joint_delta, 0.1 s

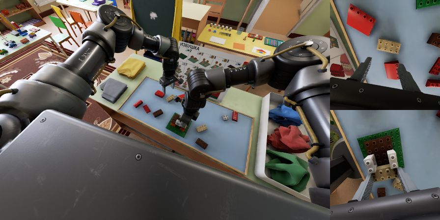R joints 93 -3 -113 109 -67 -5 -59, 403 -6 107, 0 0 -100, 98 -20 0, 57. L joints 94 12 -124 76 -59 11 32, 602 161 88, 0 0 -100, -83 56 0, 63. Torso joints 733. Base. Camera 128 22 673, 47 16 -87, 33 -95 0

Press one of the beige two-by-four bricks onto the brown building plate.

R496500497495503498487490 L500500500500500500500500 B500500500
